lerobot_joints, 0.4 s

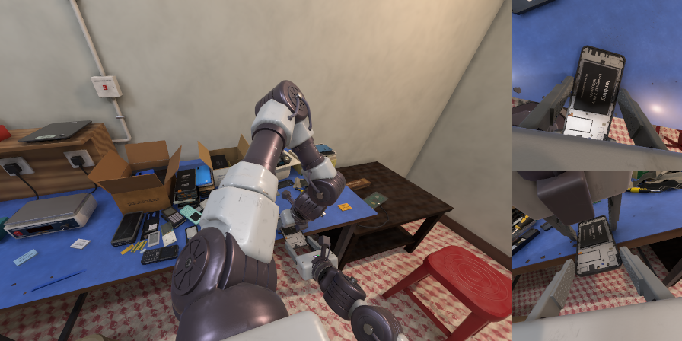R joints 48 -17 -87 75 -20 -16 -130, 328 429 12, 0 92 -39, 100 0 0, 75. L joints -49 126 9 127 -62 -21 59, 328 509 15, 0 44 -90, 100 0 0, 76. Torso joints 607. Camera 78 90 579, 22 80 -55, 96 -27 0
{"right_j1.pos": 48.1, "right_j2.pos": -16.8, "right_j3.pos": -87.5, "right_j4.pos": 74.5, "right_j5.pos": -19.7, "right_j6.pos": -16.5, "right_j7.pos": -129.8, "right_grip.pos": 72, "left_j1.pos": -49.2, "left_j2.pos": 126.2, "left_j3.pos": 8.5, "left_j4.pos": 127.0, "left_j5.pos": -61.7, "left_j6.pos": -20.6, "left_j7.pos": 58.9, "left_grip.pos": 73, "t1.pos": 607.4}

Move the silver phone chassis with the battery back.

{"right_j1.pos": 48.2, "right_j2.pos": -16.8, "right_j3.pos": -87.4, "right_j4.pos": 74.4, "right_j5.pos": -19.8, "right_j6.pos": -16.4, "right_j7.pos": -129.7, "right_grip.pos": 87, "left_j1.pos": -49.1, "left_j2.pos": 126.2, "left_j3.pos": 8.5, "left_j4.pos": 127.0, "left_j5.pos": -61.7, "left_j6.pos": -20.6, "left_j7.pos": 58.9, "left_grip.pos": 65, "t1.pos": 607.4}
